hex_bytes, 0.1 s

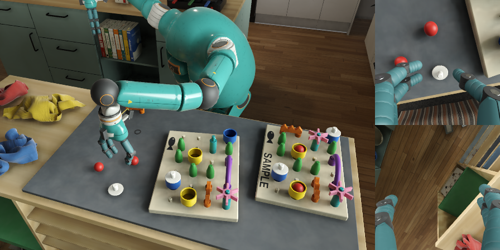R -447 603 1441, 0 100 -1, 28 -1 -96, 126, tips 0 -75 146, 12 74 147, -12 74 147. L -217 691 667, 0 100 1, 82 0 -57, 49, tips 0 34 146, 12 -32 147, -12 -32 146. Base. Camera 1661, -1 65 76, 100 2 0

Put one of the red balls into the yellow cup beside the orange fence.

8008008008008008000008008008008008008008008008007C46F3825800800800ABB8007F1800800800800800800800800800800
